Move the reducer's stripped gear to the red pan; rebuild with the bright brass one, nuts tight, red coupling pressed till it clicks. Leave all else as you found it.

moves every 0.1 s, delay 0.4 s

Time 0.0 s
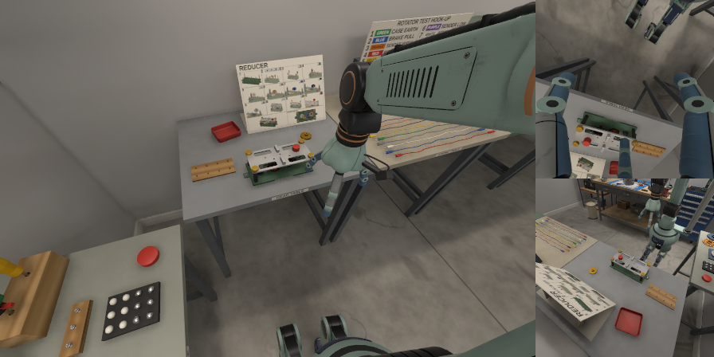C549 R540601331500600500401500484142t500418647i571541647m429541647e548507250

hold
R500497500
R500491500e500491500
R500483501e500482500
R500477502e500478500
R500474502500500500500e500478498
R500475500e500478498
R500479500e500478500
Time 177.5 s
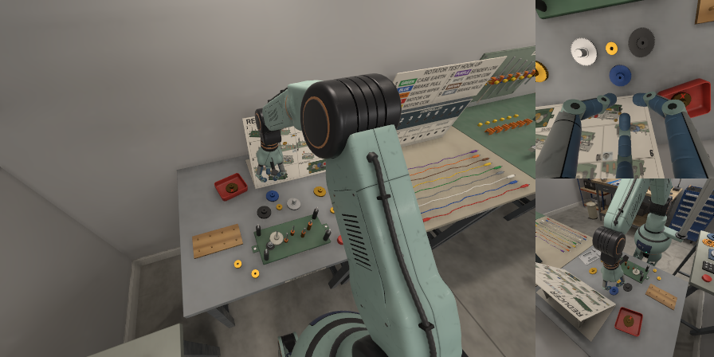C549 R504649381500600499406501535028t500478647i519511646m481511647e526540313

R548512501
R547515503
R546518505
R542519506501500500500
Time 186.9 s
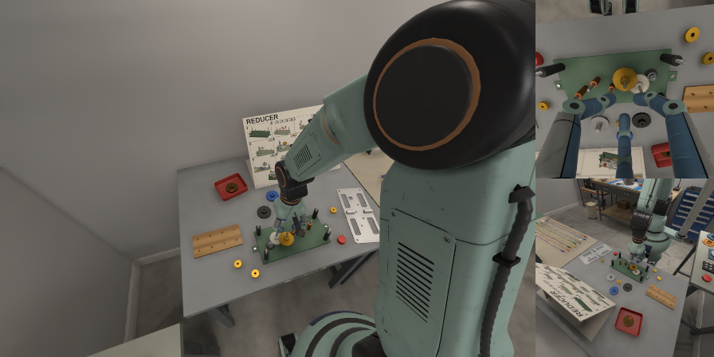C549 R514650336500600499406500534029t500477647i520511646m480511646e533519289

R489515546501510500500
R490519544501510500500
R491522538501511500500
R493523530501511500500
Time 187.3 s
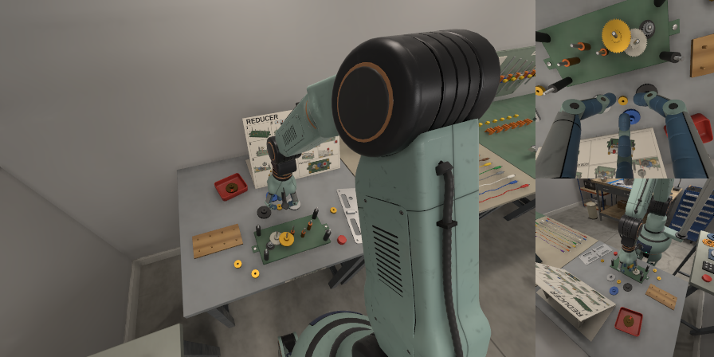C549 R510651354501600498412502547029t500477647i520511646m480511646e530525299

R496521518501508500500
R498518508501505501500
R499509502
R500503500501501500500
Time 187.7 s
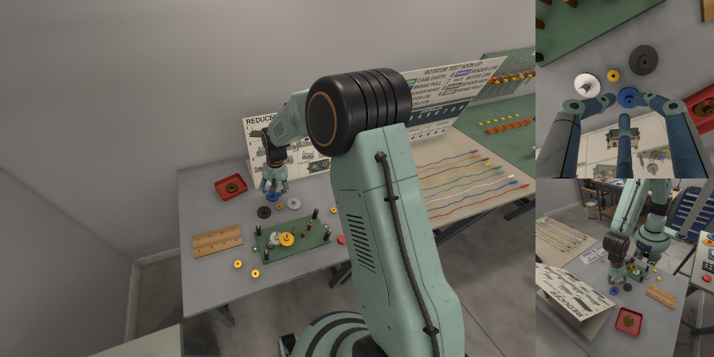C549 R506659373501600498421502561029t500477647i520511646m480511646e527539312

hold
R500500500500500500500
hold
R501501500
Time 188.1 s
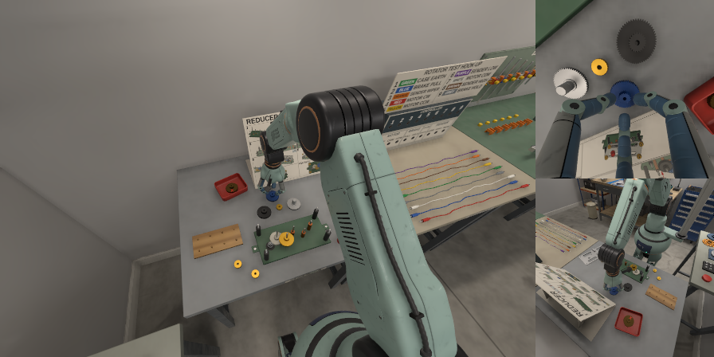C549 R505667378500600498426501568029t500477647i520511646m480511646e525546318

R500506500
R500512501t500505500i496498500m504498500
R500514501
R500513500t500505500m504498500
R500508500t500505500i496498500m504498500
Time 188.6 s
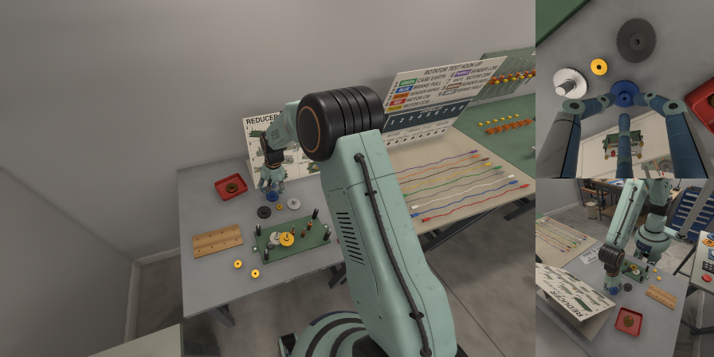C549 R505667378501600499427501568029t500477647i520511646m480511646e525546318

Rt500505500i496498500m504498500
Rt500505500i496498500m504498500
Rt500499500i501500500m502499500
Rt500505498i494496497m506496497
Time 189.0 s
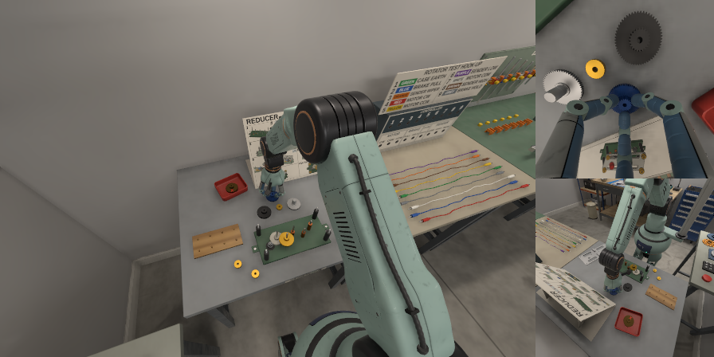C549 R505673378501600499427501568021t500482647i516510646m484509647e524549320

Rt500510495i488492493m512493493
Rt500512494i485492492m513492492
Ri487492492
Rm513492492
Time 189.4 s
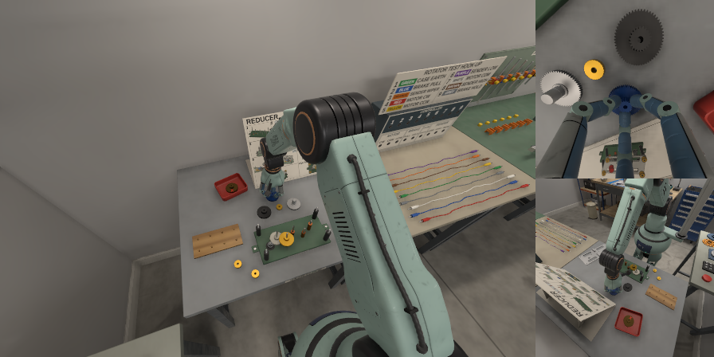C549 R505673379501600499427501568016t500485647i515509647m486508647e524549320

Ri487492492
hold
hold
Rt500512494i486492492m514491492
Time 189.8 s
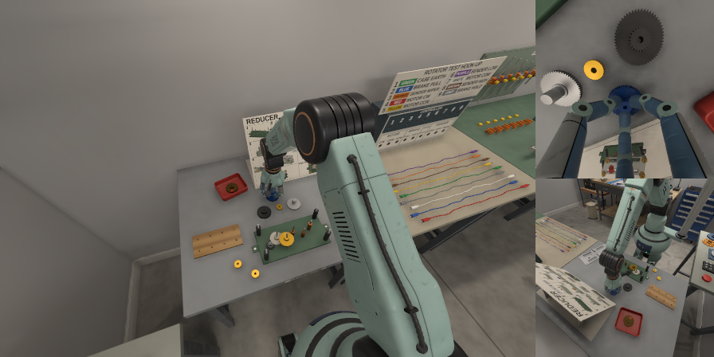C549 R505673378501600499427501568013t500486646i513508646m487508646e524550320

R500499500m514491491
R500497500
R500494500i485492492m515491491
R500492500
R500492500
R500495500
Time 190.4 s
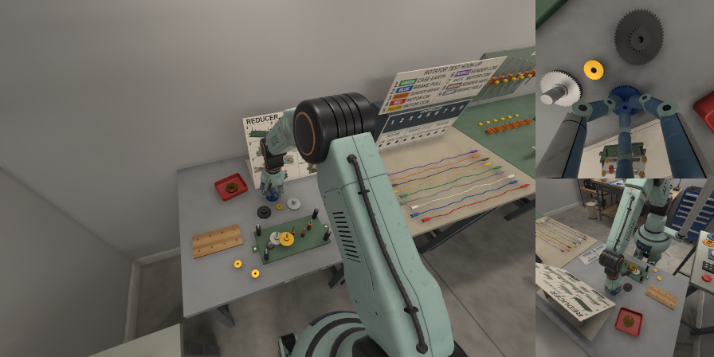C549 R505673378501600499427501568013t500486646i513508646m487507646e524549320

hold
hold
R502494494500504500500
R505488487500509500500
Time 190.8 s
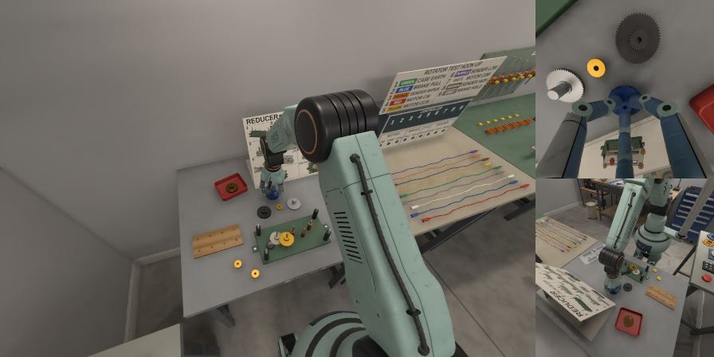C549 R505670379501600499427501568013t500486646i513508646m488507646e525548319

R509480478500511500500
R512475471500511500500
R513473466500510500500
R514474464499510500500
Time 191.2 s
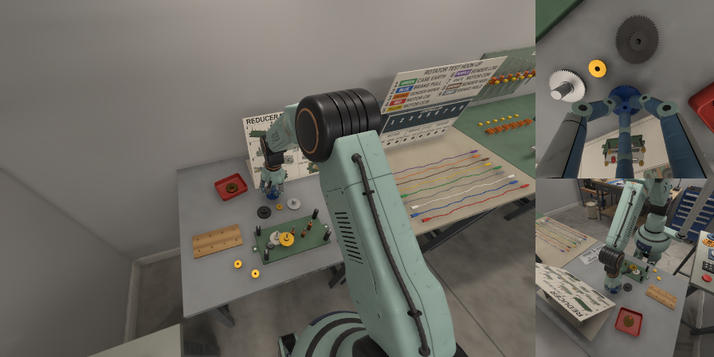C549 R505669377501600499428501570013t500486646i513508646m488507646e525546318

R515476462499511500500
R516478461499511500500
R516483459500511499500
R516490459500510499500
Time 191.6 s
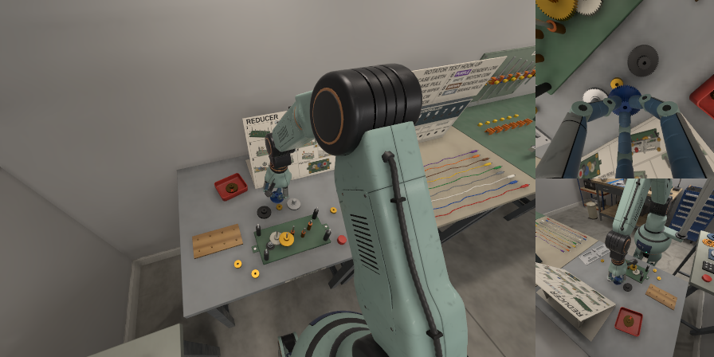C549 R510659366500600500441501580013t500486646i513508646m488507646e529534308

R514500463499510500500
R512509469499510500500
R508513480499508500500
R504513491499505500500
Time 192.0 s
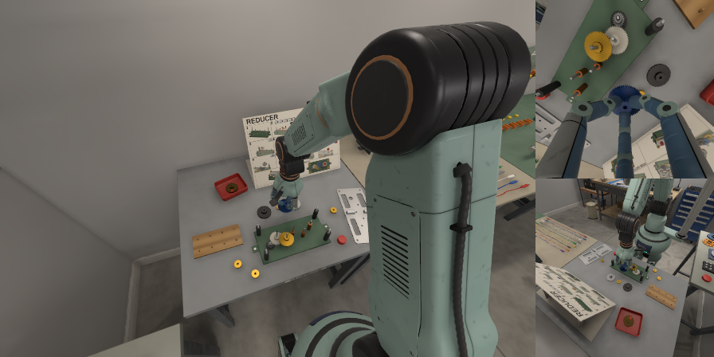C549 R516649348500600500455500589013t500486646i513508646m488507646e534521294

R502508497t500513493i486491491m514490491
R501503499500501500500
R500500500
hold
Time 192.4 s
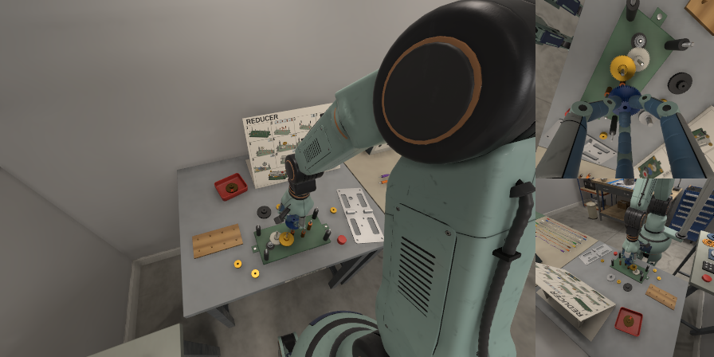C549 R521652335500600500468501595013t500486646i513508646m488507646e536517288

hold
R499501500
R499502500
R500503500
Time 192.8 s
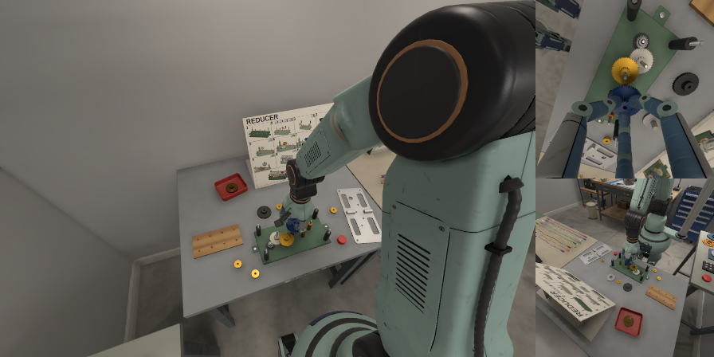C549 R522654334500600499470501596013t500486646i513508646m487507646e536518289

R500504500
R500504500
R500503500
R500503500
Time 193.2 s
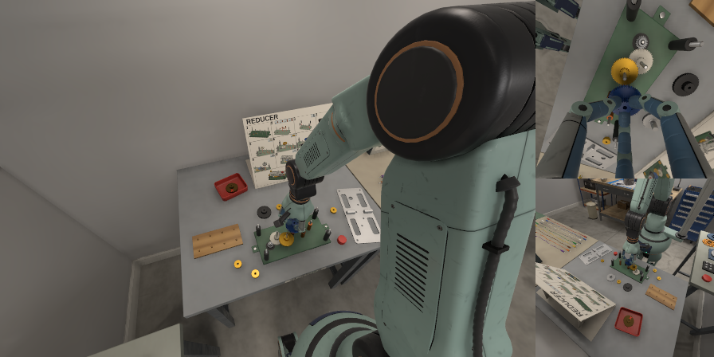C549 R522654334500600499470501595013t500486646i513508646m487507646e536518289

R500503500
R500502500
hold
hold
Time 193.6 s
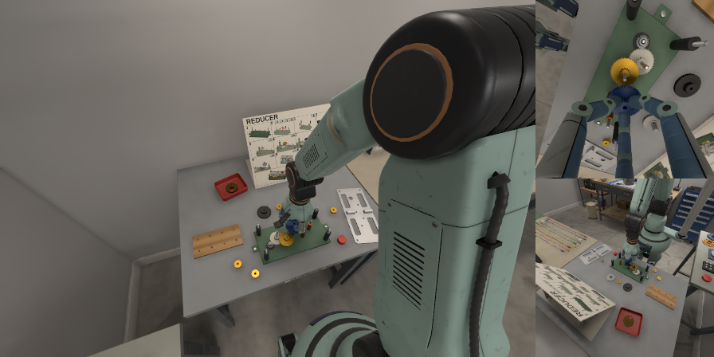C549 R522656334500600499470501595013t500486646i513508645m487507646e536519291

hold
R500508500
R500516500
R500518500
R500516500t500509495i490494494m512493493
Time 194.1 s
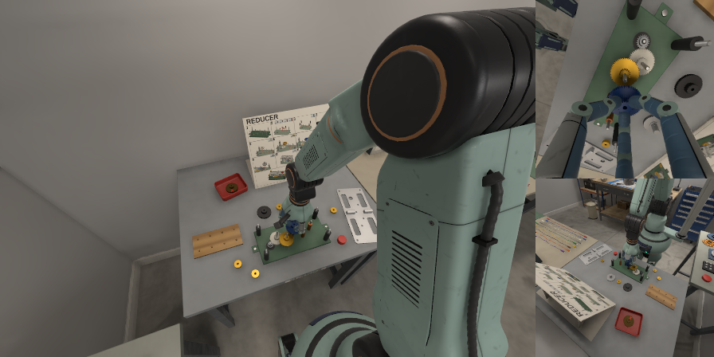C549 R522657334500600499470501595013t500486646i513508645m487507646e535519291

R500509500t500503498i496498498m504498498
Rt500499500i501500500m499501500
Rt500497500i503501500m497501500
Rt500495500i504502500m496502500
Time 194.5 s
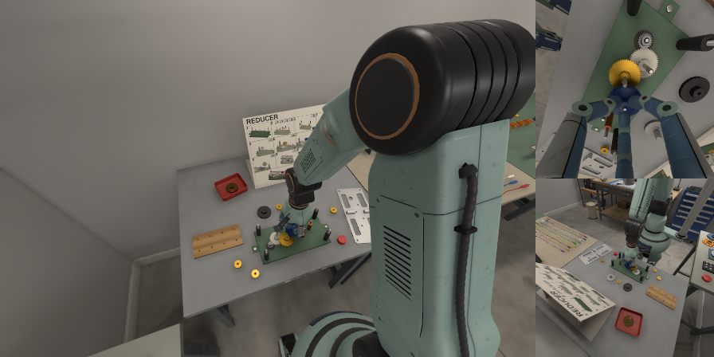C549 R522662334500600499470501595013t500486646i513508645m487507646e534522295

Rt500493500i506504500m494503500
Ri504502500m496503500
hold
Ri501500501
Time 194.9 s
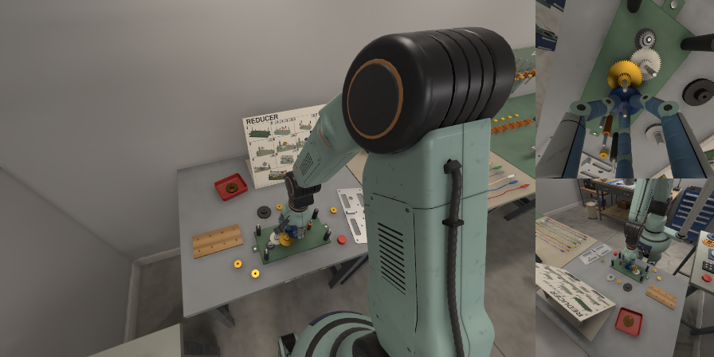C549 R522664334500600499470501595017t500484646i515509646m485508646e534524297

hold
hold
R500492500
R499484500t500499500
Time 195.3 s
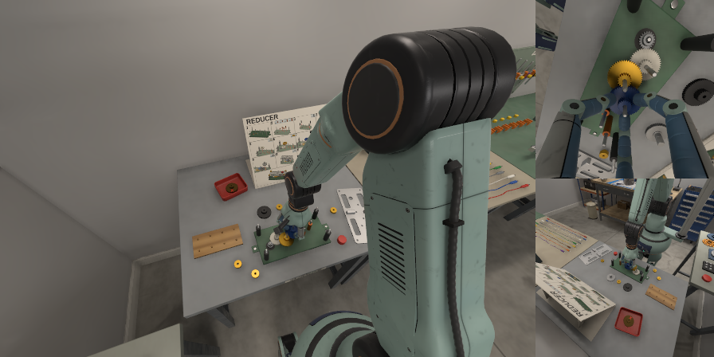C549 R522664334500600499470501595029t500477646i520511646m480511646e534524297

R498480500500498500500
R496479504500496500500
R487478513500492500500
R477479522500487500500
R470490528499486500500
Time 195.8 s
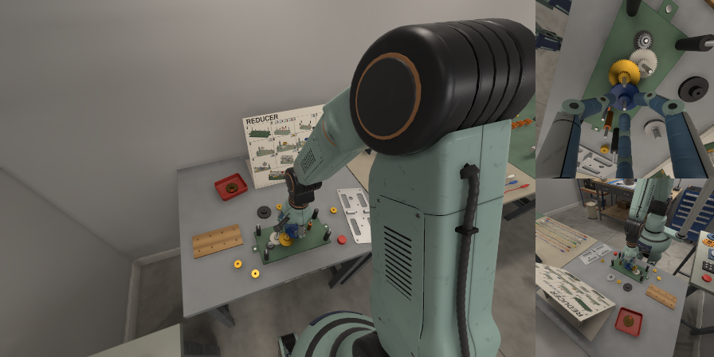C549 R522660334500600499470501595030t500477646i520511647m480511646e534522295

R467502532499486500500
R467513532500485500500
R469520529501485500500
R474525525501486500500
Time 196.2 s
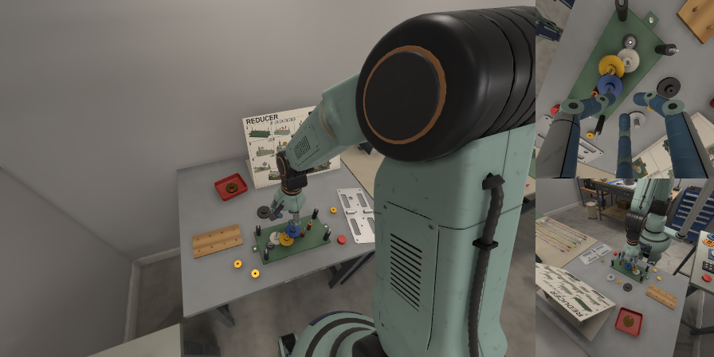C549 R514651341500600499456501590030t500476646i520511647m480511646e534519291

R480527520500486501500
R488523512500489501500
R495517505501493500500
R499509501501496500500
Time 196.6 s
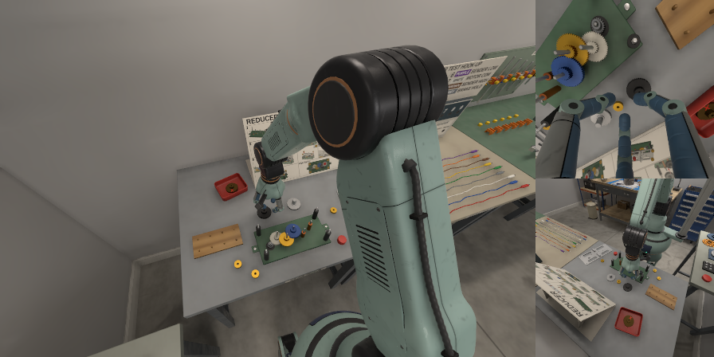C549 R501657354501600499437502578030t500476646i520511647m480511646e526528301

R500503499
hold
hold
R500507500
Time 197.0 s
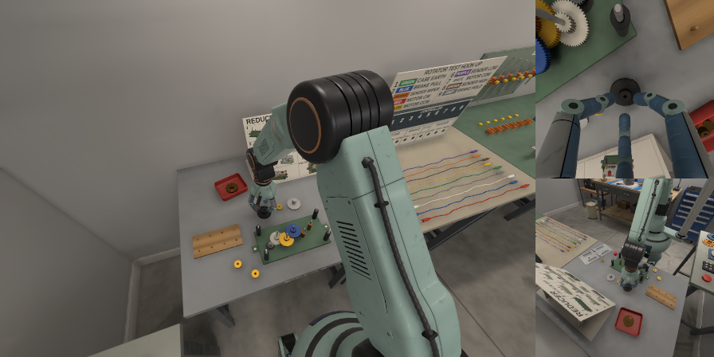C549 R496666359501600499427502568030t500476646i520511647m480511646e521537308

R500514499t500505500i495498500m504498500
R500515500
R500512500t500505500i495497500
R500508500t500505500i495497500m504498500
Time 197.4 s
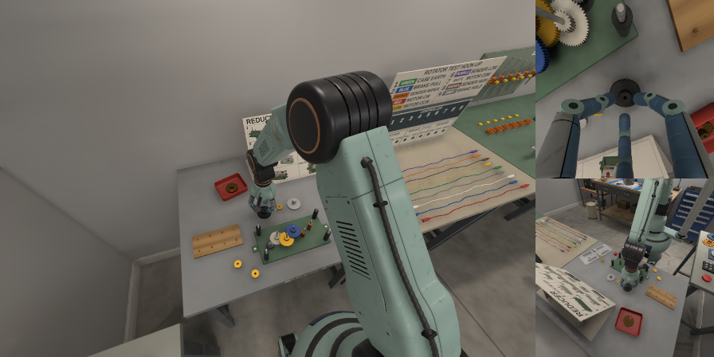C549 R496667359501600499426501568030t500476646i520511647m480511646e520537309

Rt500505500i495497500m504498500
Rt500502500i495497500m504498500
Rt500503498i496498498m503498498
Rt500508496i491494494m510494494
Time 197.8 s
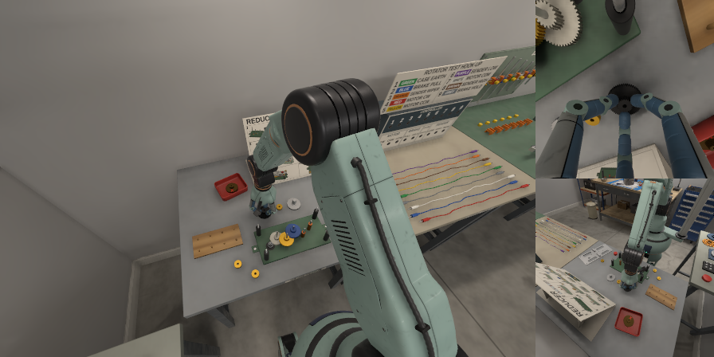C549 R496673358501600499426502568021t500482646i515509647m484509646e519541311

Rt500513493i485491490m515491490
Rm516491491
hold
R500499500
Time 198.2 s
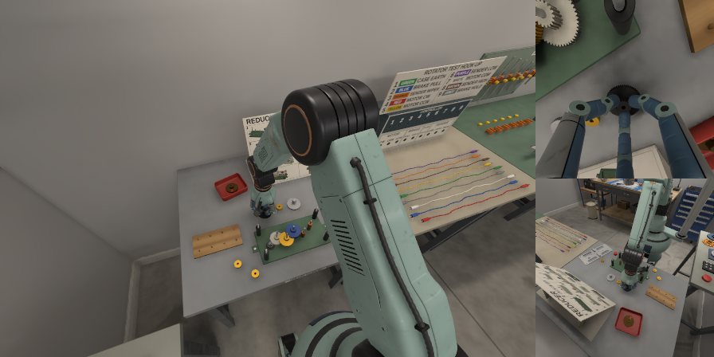C549 R496673359501600499426501568017t500483647i513508647m485508647e519541311

R500496500
R500493500
R500492500
R500493500
R500496500
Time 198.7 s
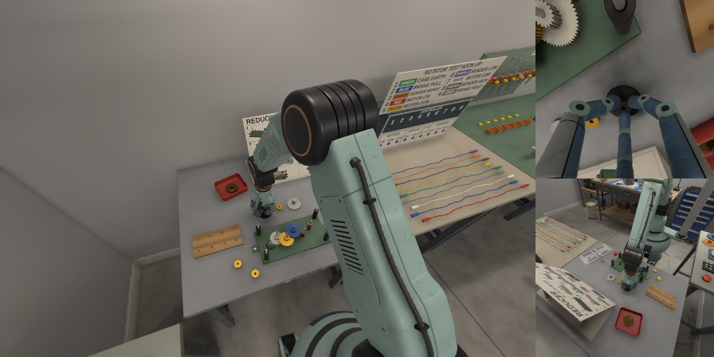C549 R496673358501600499426501568015t500484646i512507646m486508646e519541311

R500498500
hold
hold
R506493495500495500500
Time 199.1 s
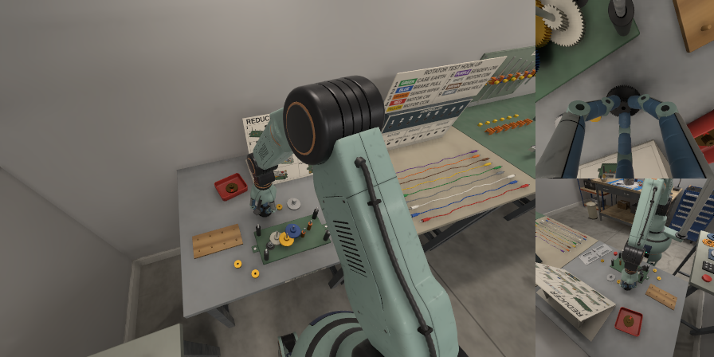C549 R496670358501600499426501568015t500484646i512507646m486508646e520539310

R513485490500490500500
R521476484500488500500
R528471479500487500500
R533469475500487500500
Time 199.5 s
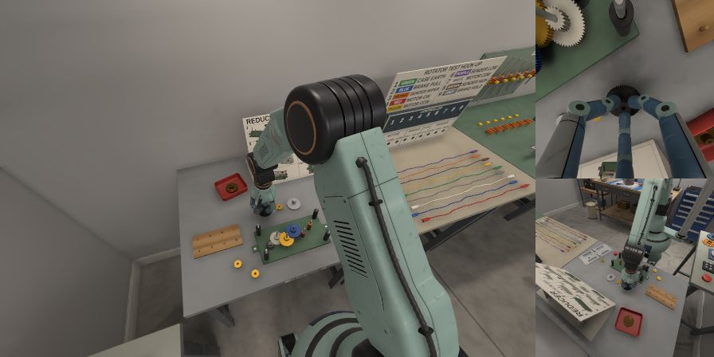C549 R496669358501600499426501567015t500484646i512507646m486508646e520539310

R535471474500488500500
R537475472499488500500
R538482471499488500500
R537494472499488500500
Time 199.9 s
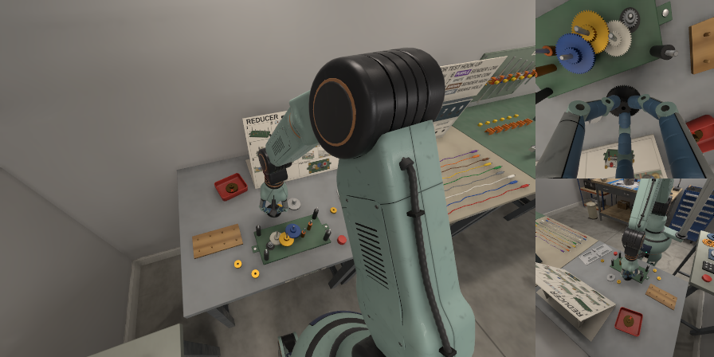C549 R507658350501600500414501552015t500484646i512507646m486508646e526529302

R533505476499488499500
R522512484500490499500
R510514492500493499500
R503509497
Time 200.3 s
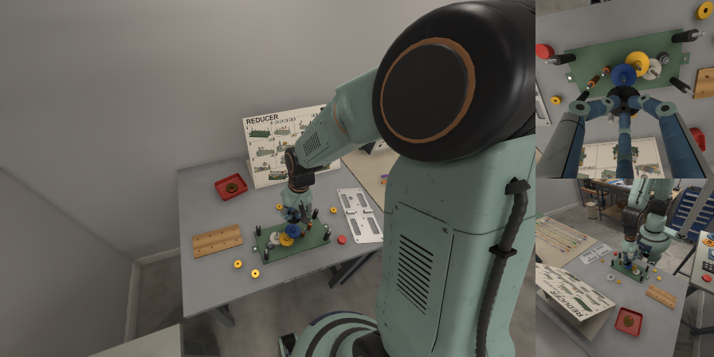C549 R523649338500600500406500535015t500484646i512507646m486508646e537518288

R501503500500499500500
hold
hold
R500501500
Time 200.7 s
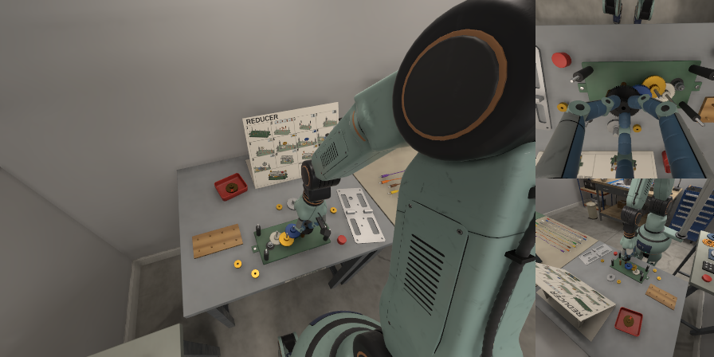C549 R531654331500600499402500522015t500484646i512507646m486508646e540517287

R499503500
R500504500
R500504500
R500503500
R500503500
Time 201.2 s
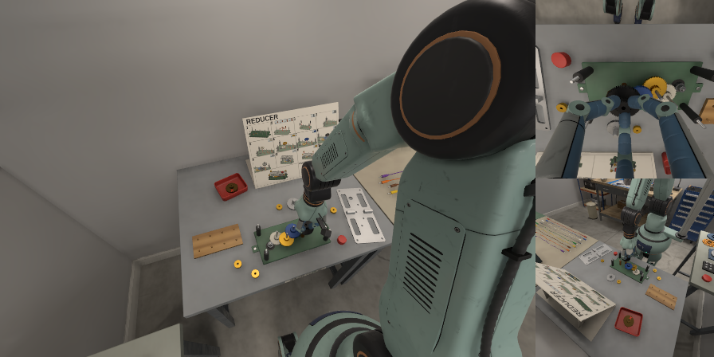C549 R531654332500600500402500522015t500484646i512507646m486508646e540517288

R500503500
R500503500
hold
hold
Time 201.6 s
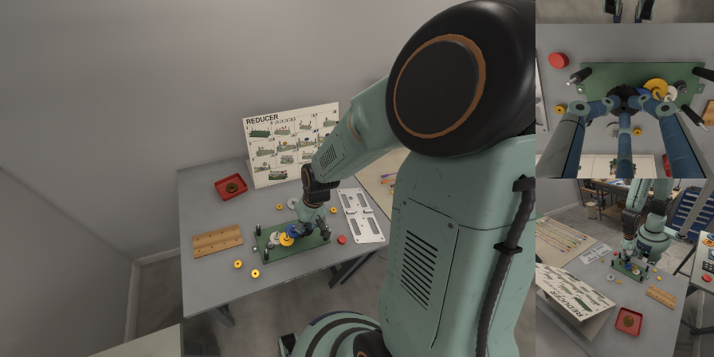C549 R531656332500600500402500522015t500484646i512507646m486508646e540517289

hold
R500505500m514490491
R500511500
R500513500
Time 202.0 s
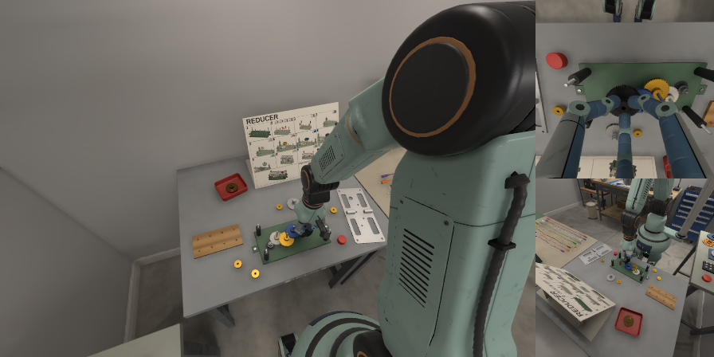C549 R531657332500600500402500522015t500484646i512507646m486508646e540518290

R500511500t500509496i489493494m511493494
Rt500503499i496498498m504498498
Rt500499500i501501500m499501500
R500499500t500497500i503502500m497502500
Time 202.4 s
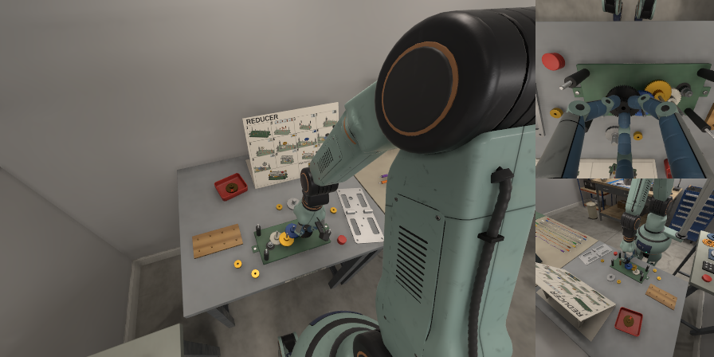C549 R531660332500600500402500522015t500484646i512507646m486508646e539519292

Rt500495500i504502500m496502500
Rt500494500i507504500m495503500
Rt500496500m497502500
R500499500
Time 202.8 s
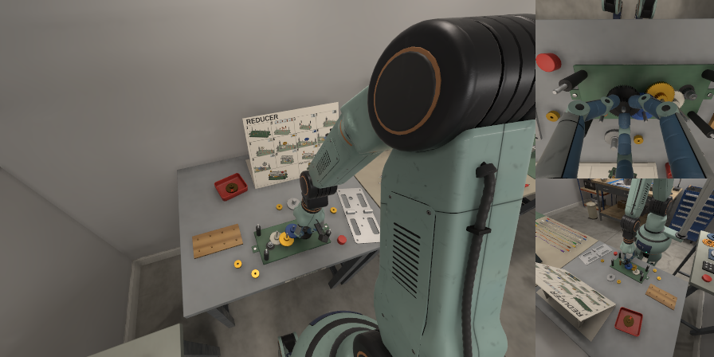C549 R531662332500600500402500522019t500482646i514508646m484509646e539521294

R500493500
R500486501500501500500t500503500i498498500m503499500
R500481504500504500500t500503499i496497499m504498499
R499480509500508500500t500503500i497498500m502499500
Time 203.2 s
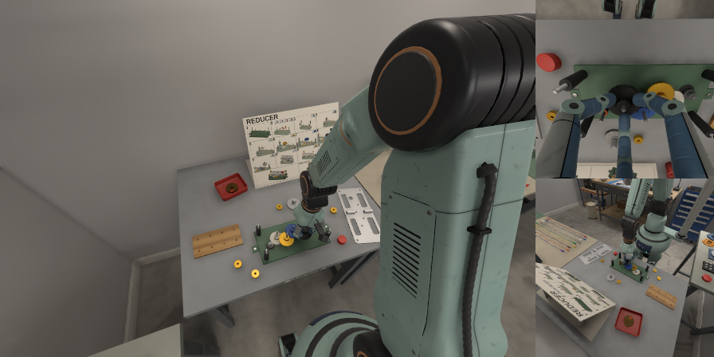C549 R531662332500600500402500522030t500477646i519511646m480511646e539521294

R497483522500512500500t500504499i495498498m504498499
R495489535499513500500t500499501i501501501m499501501
R495496542499513500500t500503499i494497498m505497498
R495502544500513500500t500499501i501500501m499500501
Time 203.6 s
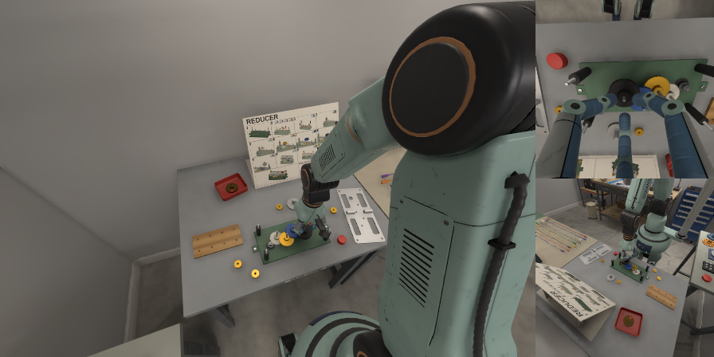C549 R531655333500600500403500526025t500479646i518510646m482510646e540518290

R494508545501513500500i501501501
R494513543501513500500
R496518535500513500500
R497521527500513500500
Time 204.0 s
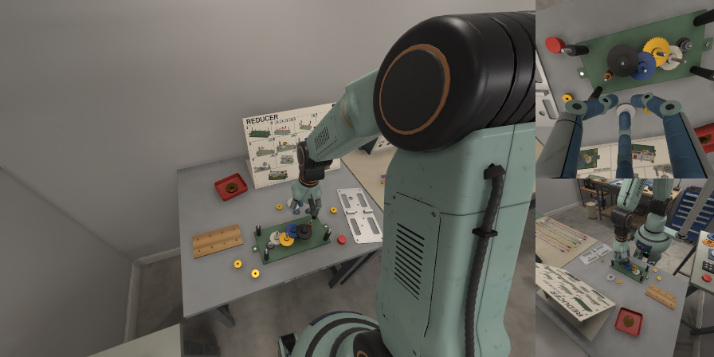C549 R529651348500600499410501545019t500481646i515509645m485509645e540520293

R498519515501510500500i501500500
R499515506501506500500
R499508501
R500503500
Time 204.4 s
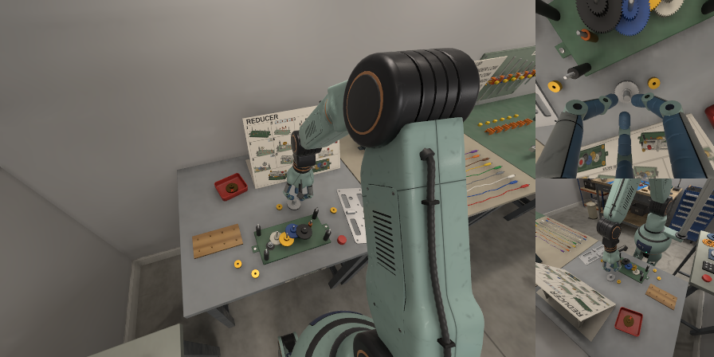C549 R527658365500600498421501562023t500480647i517510647m483509646e538530306

hold
hold
R500506499
R500512499
